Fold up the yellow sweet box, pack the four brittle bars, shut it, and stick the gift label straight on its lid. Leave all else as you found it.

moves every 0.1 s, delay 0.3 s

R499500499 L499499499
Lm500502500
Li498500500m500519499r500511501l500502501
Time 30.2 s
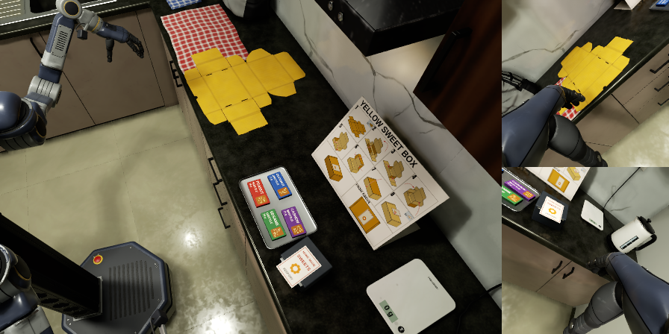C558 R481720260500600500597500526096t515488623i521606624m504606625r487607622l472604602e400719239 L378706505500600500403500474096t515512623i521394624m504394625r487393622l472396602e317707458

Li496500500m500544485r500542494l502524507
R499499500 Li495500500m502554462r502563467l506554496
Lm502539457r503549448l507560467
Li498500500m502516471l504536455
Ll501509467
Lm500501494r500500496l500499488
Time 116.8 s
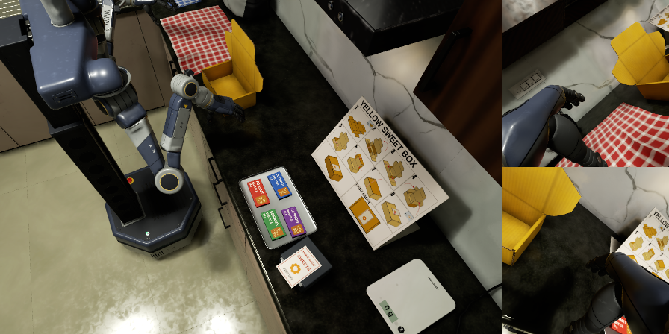C558 R475729447500600500594500533096t516488623i521606624m504607626r488607621l472603603e433735386 L401719589562579499421562500096t515512623i521395624m504394626r487393622l472395602e334746539

B500448502
B500456502
B501468501
B500482501
hold
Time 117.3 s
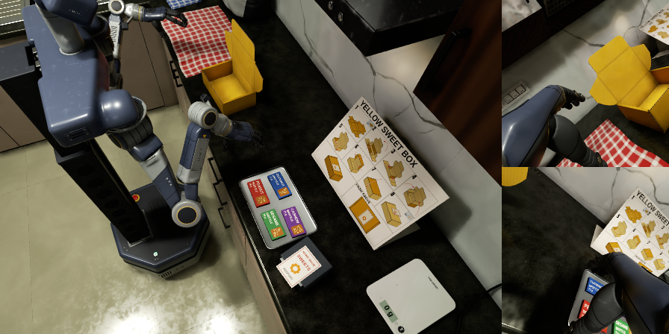C558 R491729419500600500594500534096t515488623i521606624m504607626r488607621l472604603e449734360 L416718561561579500421561500096t515512623i521395624m504394626r487393622l472395602e348746511

hold
hold
hold
hold
hold
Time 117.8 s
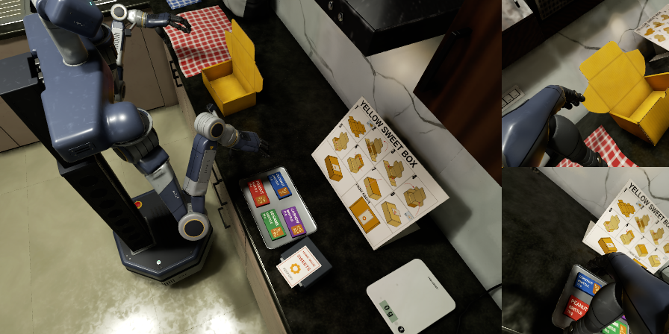C558 R495729412500600500594500534096t515488623i521606624m504607626r488607621l472604603e454734352 L419719553561579500421561500096t515512623i521395624m504394626r487393622l472395602e352746503

hold
hold
hold
hold
hold
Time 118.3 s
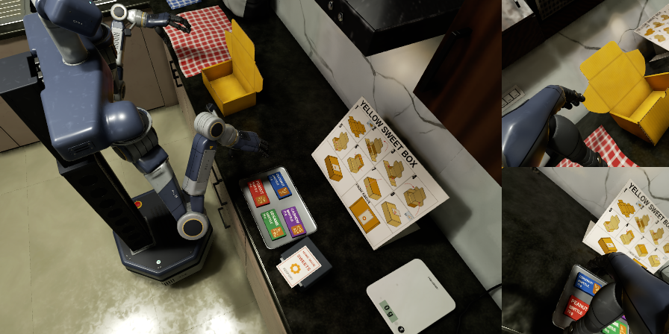C558 R495729412500600500594500534096t516488623i521606624m504607626r488607621l472604603e454734352 L419718553561579500421561500096t515512623i521395624m504394626r487393622l472395602e352746503

hold
hold
hold
hold
hold
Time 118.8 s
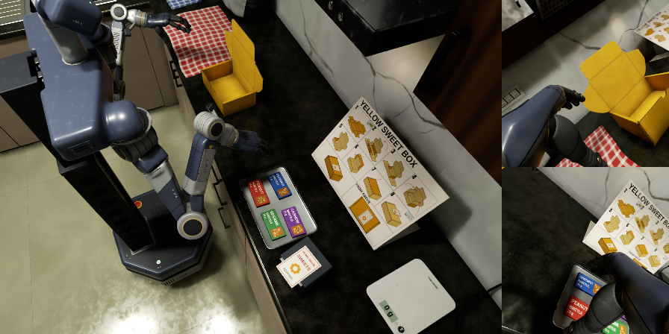C558 R495729412500600500594500534096t516488623i521606624m504607626r488607621l472604603e454734352 L419719553561579500421561500096t515512623i521395624m504394626r487393622l472395602e352746503

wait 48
R506516486t499515502i500488501m500491500r500491500l500493503
R513532473t499519502i500484501m500488500r500488500l501490505
R514538468t500516501i500487500m500489500r500488500l500489505
R513538469t500505500i500495500m500489500r500488500l500495502e449519511
R512537474t500501500m500494500r500494500l500496501e457517520
R510533480t500511500i500493501m500498500r500495500l500497501e467517532
R505520489t500503500i500496500m500497500
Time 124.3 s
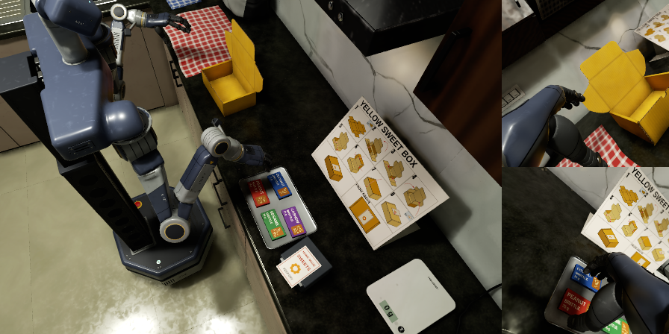C558 R499740403500600500594500534073t515505625i521590625m504595626r488595621l472593608e437742353 L419719553561579500421561500096t515512623i521395624m504394626r487393622l472395602e352746503

R501507496t500507500i500496500
Rt500496500i500501500m500496500
R499499499i500501500
hold
hold
